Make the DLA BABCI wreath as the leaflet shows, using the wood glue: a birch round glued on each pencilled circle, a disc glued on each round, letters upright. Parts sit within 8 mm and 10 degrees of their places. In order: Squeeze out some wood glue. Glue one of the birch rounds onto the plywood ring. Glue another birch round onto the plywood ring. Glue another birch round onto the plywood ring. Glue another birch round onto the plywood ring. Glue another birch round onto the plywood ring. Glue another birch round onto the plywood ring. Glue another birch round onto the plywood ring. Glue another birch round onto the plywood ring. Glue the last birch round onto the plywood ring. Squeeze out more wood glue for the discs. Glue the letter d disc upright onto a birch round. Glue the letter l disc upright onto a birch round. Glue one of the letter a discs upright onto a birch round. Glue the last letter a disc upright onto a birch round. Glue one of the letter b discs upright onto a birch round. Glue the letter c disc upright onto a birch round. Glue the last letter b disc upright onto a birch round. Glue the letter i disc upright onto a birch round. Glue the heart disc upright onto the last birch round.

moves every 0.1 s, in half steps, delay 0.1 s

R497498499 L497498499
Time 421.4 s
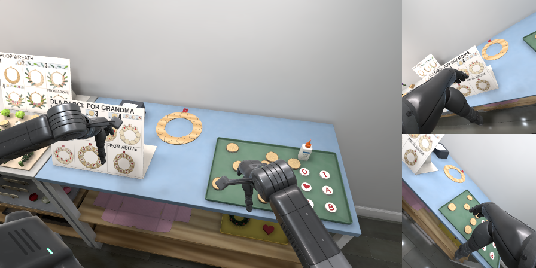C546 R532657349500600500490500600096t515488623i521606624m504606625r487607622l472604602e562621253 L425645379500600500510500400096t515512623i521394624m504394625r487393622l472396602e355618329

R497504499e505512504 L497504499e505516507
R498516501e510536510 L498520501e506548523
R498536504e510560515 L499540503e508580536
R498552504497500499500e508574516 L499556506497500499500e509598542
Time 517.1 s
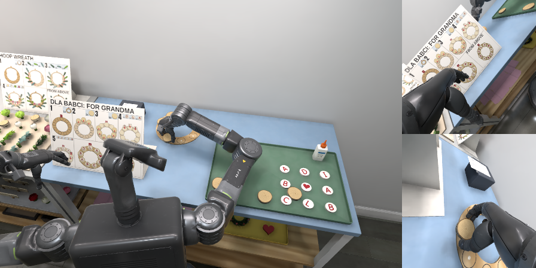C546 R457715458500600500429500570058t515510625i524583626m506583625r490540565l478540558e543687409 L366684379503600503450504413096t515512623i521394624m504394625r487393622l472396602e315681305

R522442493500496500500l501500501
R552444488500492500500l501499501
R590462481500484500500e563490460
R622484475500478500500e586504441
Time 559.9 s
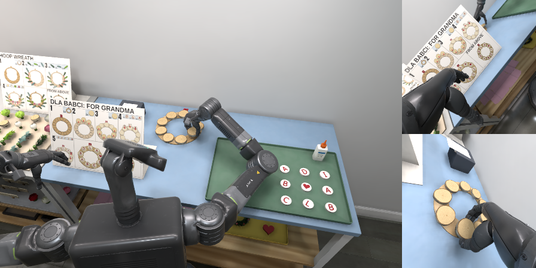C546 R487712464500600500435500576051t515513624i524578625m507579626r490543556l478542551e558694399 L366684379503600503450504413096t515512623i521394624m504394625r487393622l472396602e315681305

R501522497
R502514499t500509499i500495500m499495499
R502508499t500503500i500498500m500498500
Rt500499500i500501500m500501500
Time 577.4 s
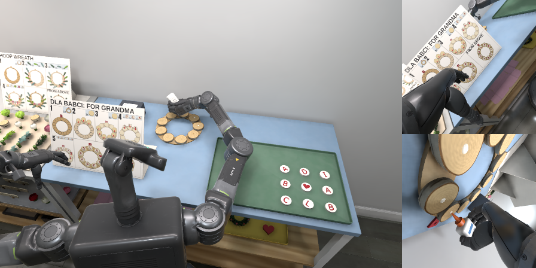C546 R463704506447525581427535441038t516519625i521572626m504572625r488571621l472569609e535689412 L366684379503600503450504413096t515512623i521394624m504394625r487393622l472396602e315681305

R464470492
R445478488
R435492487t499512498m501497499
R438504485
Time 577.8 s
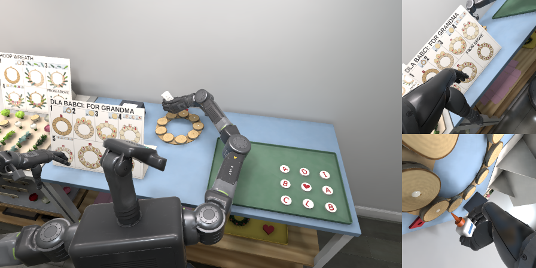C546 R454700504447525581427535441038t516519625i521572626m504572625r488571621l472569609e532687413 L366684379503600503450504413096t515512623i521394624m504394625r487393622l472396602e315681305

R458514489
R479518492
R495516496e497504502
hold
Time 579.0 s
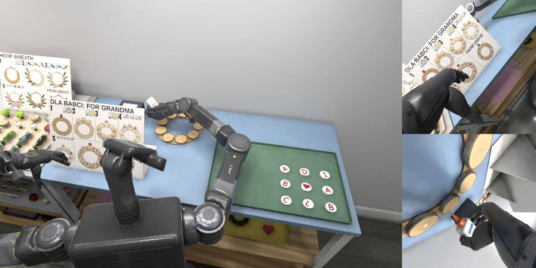C546 R438701491447525581427535441038t516519625i521572626m504572625r488571621l472569609e534686413 L366684379503600503450504413096t515512623i521394624m504394625r487393622l472396602e315681305

R497516492t498512498i500493498r500499500
R501506497
R503490498
R502478499
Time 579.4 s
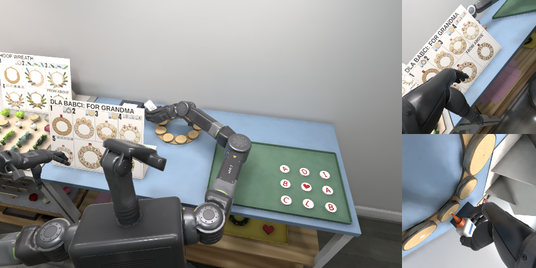C546 R437704490447525581427535441038t515519625i521572625m505572625r488572622l472569609e534686412 L366684379503600503450504413096t515512623i521394624m504394625r487393622l472396602e315681305

R502476499
hold
hold
hold
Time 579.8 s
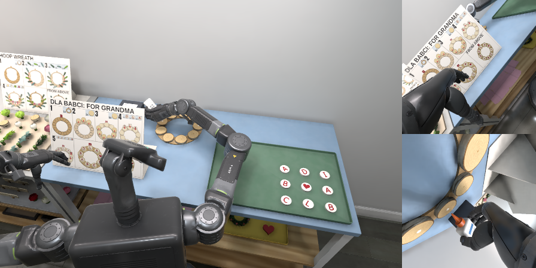C546 R437701490447525581427535441038t515519625i521572625m505572625r488572622l472569609e534685412 L366684379503600503450504413096t515512623i521394624m504394625r487393622l472396602e315681305

R503492463
R501488431
R503492415e553474476
R503502427e541478479
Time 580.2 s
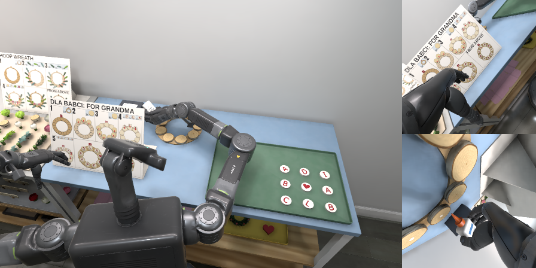C546 R437700482447525581427535441038t515519625i521572625m505572625r488572622l472569609e538683411 L366684379503600503450504413096t515512623i521394624m504394625r487393622l472396602e315681305

R502516451t500512498r500497499e525490487
R500518474e512502493
R501518490e504508500
R504508495
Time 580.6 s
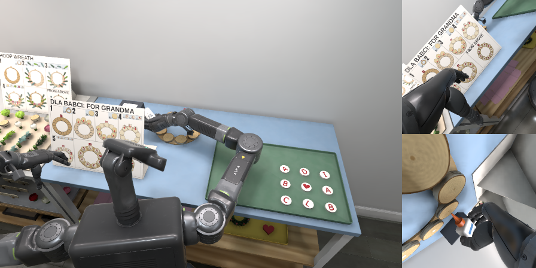C546 R438703474447525581427535441038t515519625i521572625m505572625r488572621l472569609e544680408 L366684379503600503450504413096t515512623i521394624m504394625r487393622l472396602e315681305

R507494493
R512474485
R525470468
R538478455
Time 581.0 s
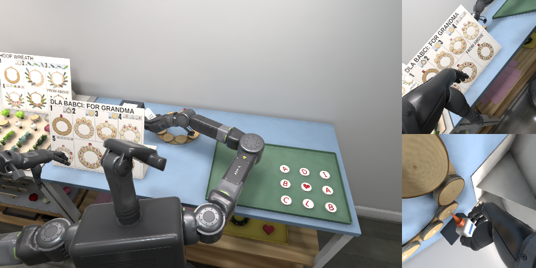C546 R440701471447525581427535441038t515519625i521572625m505572625r488572621l472569609e547679406 L366684379503600503450504413096t515512623i521394624m504394625r487393622l472396602e315681305

R545492448e550488463
R543504449
R530514462
R518522479
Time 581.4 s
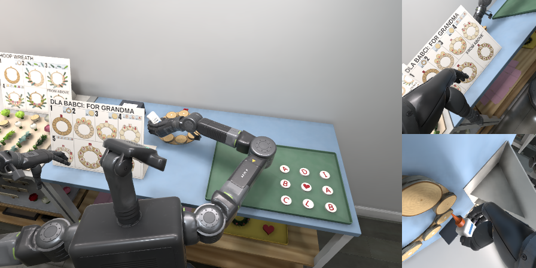C546 R447701463447525581427535441038t515519625i521572625m505572625r488572621l472569609e555677401 L366684379503600504450504413096t515512623i521394624m504394625r487393622l472396602e315681305

R506518494
R503508498
R508490497
R518476495t501512498r500498500
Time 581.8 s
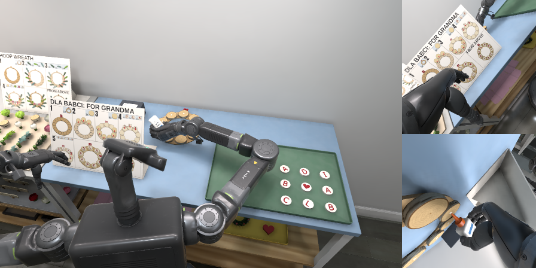C546 R448704462447525581427535441038t515519625i521572625m505572625r488572621l472569609e557679399 L366685379503600503450504413096t515512623i521394624m504394625r487393622l472396602e315681305

R540472492
R556478488
R567492486
R564504488e539514461
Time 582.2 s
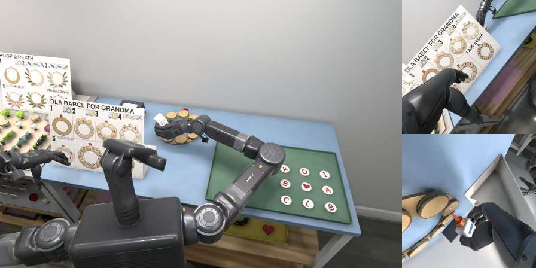C546 R456700460447525581427535441038t516519625i521572625m505572625r488571622l472569609e562680395 L366684379503600503450504413096t515512623i521394624m504394625r487393622l472396602e315681305

R546516490e528512470
R525518494e515510483
R508516497e506508494
R504510500
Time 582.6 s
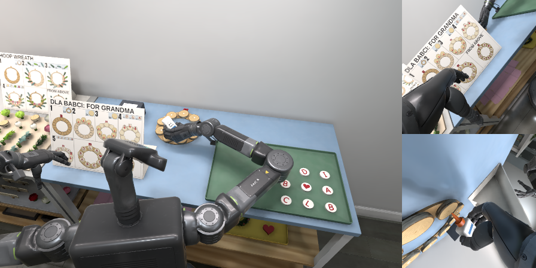C546 R464703459447525581427535441038t516519625i521572625m505572625r488571622l472569609e568682389 L366684379503600503450504413096t515512623i521394624m504394625r487393622l472396602e315681305

R508492502
R516478506
R534470516
R549478526
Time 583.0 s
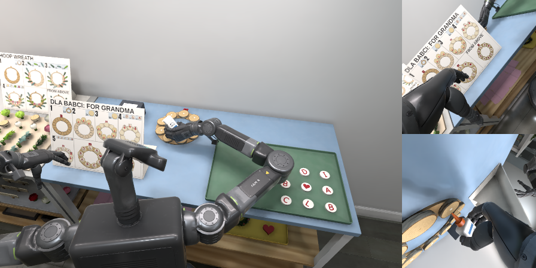C546 R466702460447525581427535441038t516519625i521572625m505572625r488571622l472569609e568683389 L366684379503600503450504413096t515512623i521394624m504394625r487393622l472396602e315681305

R561492533
R558506532
R542516521e506508491
R523518509
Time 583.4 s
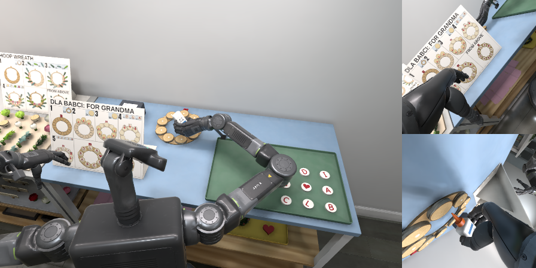C546 R477701466447525581427535441038t516519625i521572625m505572625r488571622l472569609e570685386 L366684379503600503450504413096t515512623i521394624m504394625r487393622l472396602e315681305

R508514502
R503508501t499512498
R500492500
R499478498
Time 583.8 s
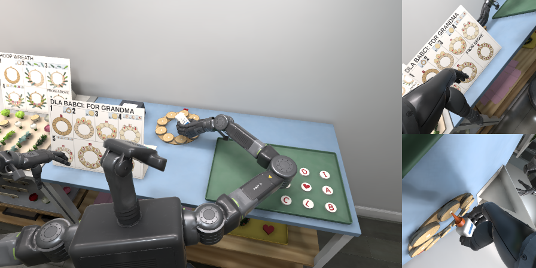C546 R478704467447525581427535441038t516519625i521572625m505572625r488571622l472569609e571686386 L366684379503600503450504413096t515512623i521394624m504394625r487393622l472396602e315681305

R501476497
hold
hold
hold
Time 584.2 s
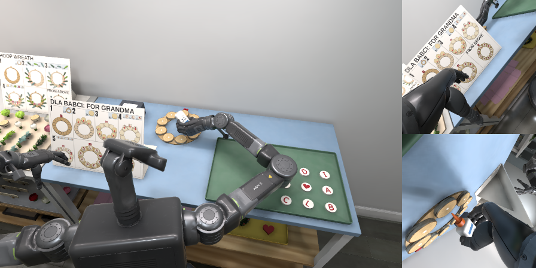C546 R478701467447525581427535441038t516519625i521572625m505572625r488571622l472569609e571685386 L366684379503600503450504413096t515512623i521394624m504394625r487393622l472396602e315681305

R511486495
R525472491498500501500
R547452484495504503500
R564440478488510507500
R573436470474526519500
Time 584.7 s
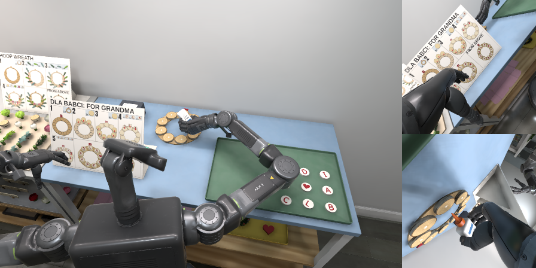C546 R483697466447526581427534441038t516519625i521572625m505572625r488571622l472569609e573684383 L366684379503600503450504413096t515512623i521394624m504394625r487393622l472396602e315681305

R571444467457540529500
R561458466443550536500
R550470471437554540500
R545476474434558542500
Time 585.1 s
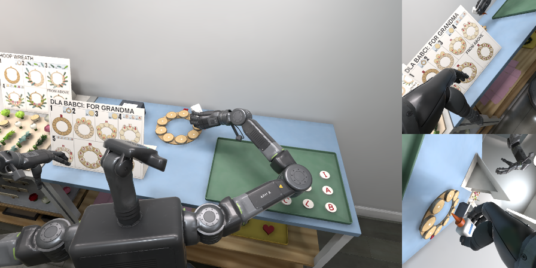C546 R497687461461540583411507455038t516519625i521572625m505572625r488571622l472569609e579682372 L366684379503600503450504413096t515512623i521394624m504394625r487393622l472396602e315681305

R543478475434558542500
R545478474434558542500
R546478476437556542500
R546478476437556542500
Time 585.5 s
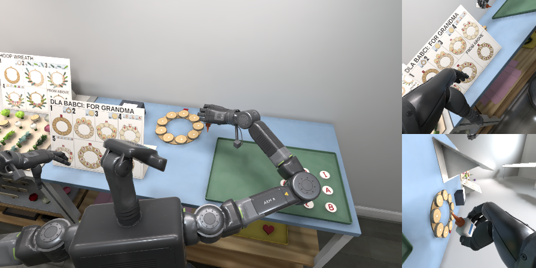C546 R506684456477567571405470497038t516519625i521572625m505572625r488571622l472569609e583680364 L366684379503600503450504413096t515512623i521394624m504394625r487393622l472396602e315681305

R549478476437558542500
R556480476439560546500
R565482475443562548500
R578486474452566552500
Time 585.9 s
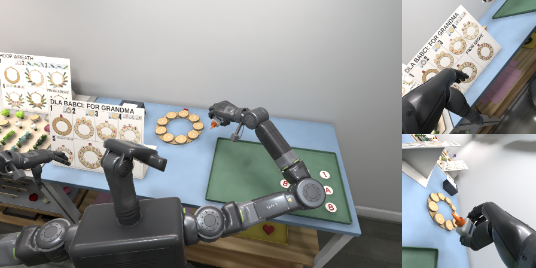C546 R516681451478586546424455547038t516519625i521572625m505572625r488571622l472569609e585680359 L366684379503600503450504413096t515512623i521394624m504394625r487393622l472396602e315681305

R589490472462570555500
R599494470475572558500e515532412
R607498470486574556500t499512498i499494499r500497499e511540408
R614500471498576556500e503546401
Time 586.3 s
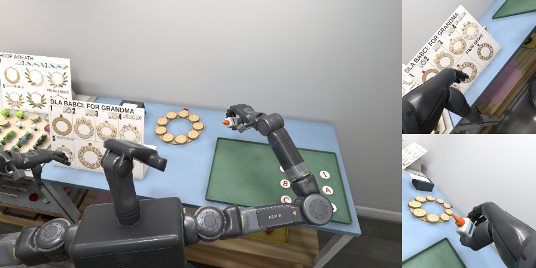C546 R535680445462585536480454587038t516519625i521572625m505572625r488571622l472569609e588686341 L366684379503600503450504413096t515512623i521394624m504394625r487393622l472396602e315681306

R618504473505578553500e497544402
R619506472512580552500e492540408
R619508472513580551500e489534422
R618508473514580548500e487532442
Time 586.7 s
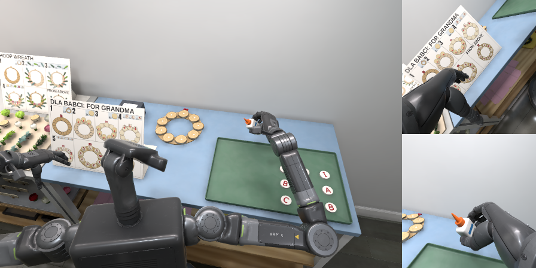C546 R555680442459571557535455582038t515519625i520572625m504572625r488571621l472569609e587693327 L366684379503600504450504413096t515512623i521394624m504394625r487393622l472396602e315681305

R619508475516582547500e489530464 Le500500500
R618508477516582547500e491528489
R615502479517580549500
R610506480516578547500
